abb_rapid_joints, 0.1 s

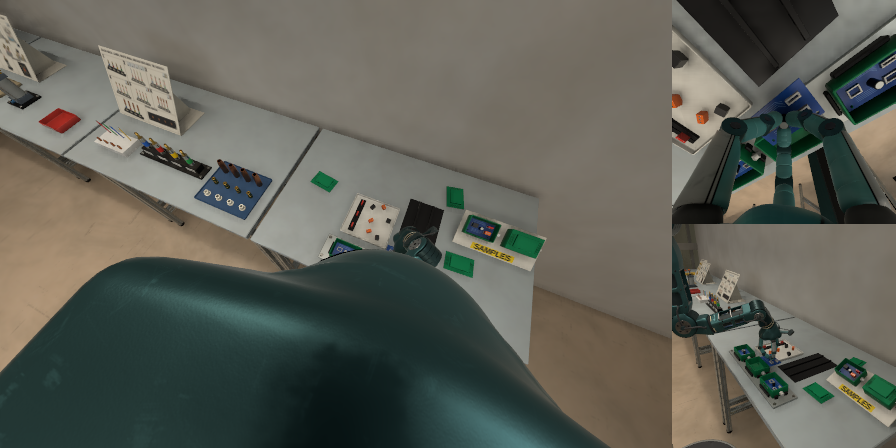R joints 21 -3 109 27 -75 137, 409 -73 85, 1 -1 -100, -93 -38 -1, 7, tips 0 -12 152, 10 6 152, -11 7 152. Torso joints 836. Base. Camera 85 27 859, 39 19 -90, 43 -90 0
MoveAbsJ [20.6,-2.8,108.6,26.7,-75.2,137.4], vmax, fine, tool0;
g_MoveTo 7.5;
Set_thumb [0.0,-11.6,152.4];
Set_index [9.9,5.7,152.4];
Set_middle [-11.3,6.5,151.9];
Set_torso [835.5];
Set_base [0.0,0.0,0.0];

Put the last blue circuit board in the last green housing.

MoveAbsJ [19.6,-10.7,115.6,26.2,-74.1,138.6], vmax, fine, tool0;
g_MoveTo 0.0;
Set_thumb [0.0,-0.8,146.7];
Set_index [-3.7,-2.0,143.8];
Set_middle [2.2,-1.2,144.2];
Set_base [-0.1,0.0,0.0];
